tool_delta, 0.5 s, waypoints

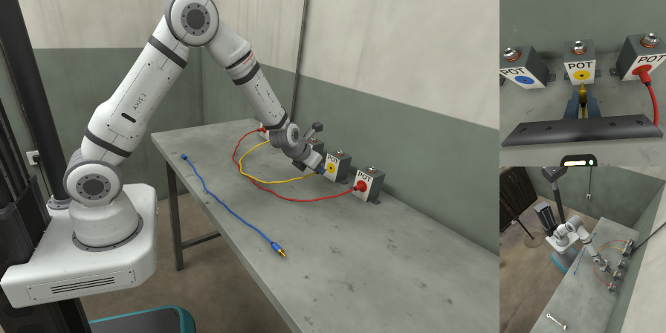R 252 440 821, 63 67 39, 52 0 -85, 14. Base. Camera 494, 2 47 88, 100 -5 0

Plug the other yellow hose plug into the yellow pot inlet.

R515501518501500498486 B500500500
